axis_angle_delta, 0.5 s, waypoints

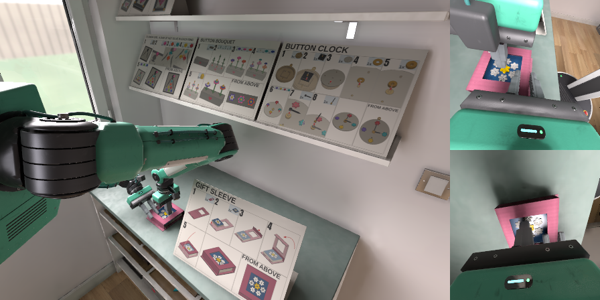R 535 -164 31, 0 1 -100, -88 47 0, 0. L 502 -108 36, -39 -74 -55, -88 47 -2, 20. Base. Camera -210 -577 786, 86 18 -48, 20 -98 0

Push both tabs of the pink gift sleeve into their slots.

right position: -0.1 -0.2 -0.6; rotation: 0.62 -0.25 -0.75 0.7
left position: 0.1 0.0 -0.7; rotation: 0.64 -0.58 0.51 0.3; gripper: 1.1
base: 0.0 0.0 0.0
